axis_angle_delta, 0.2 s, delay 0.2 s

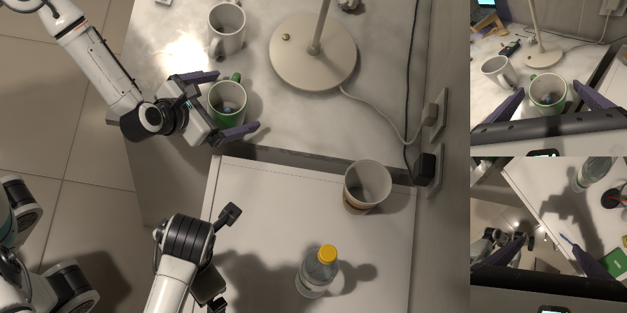R 311 -385 188, 0 0 -100, 0 -100 0, 128. L 608 -101 50, 80 0 -60, 0 -100 0, 128. Camera 155 -638 1473, 25 28 -93, 81 -58 4

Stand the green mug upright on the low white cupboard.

right position: 0.0 0.0 0.0
left position: 0.0 0.0 -0.1; gripper: 8.8
